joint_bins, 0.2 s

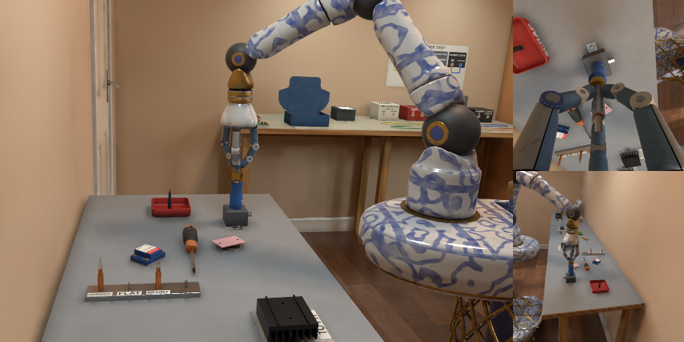R joints 51 34 33 95 -22 58 -152, 489 -219 158, -2 0 -100, -79 62 1, 8, tips 0 -12 146, 10 5 147, -11 6 146. Torso joints 536. Base. Camera 485 1044 458, -3 -97 -25, -100 2 5

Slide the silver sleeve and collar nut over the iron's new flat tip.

127 129 127 129 127 126 129 0 128 128 128 128 128 128 128 128 128 128 128 128 128
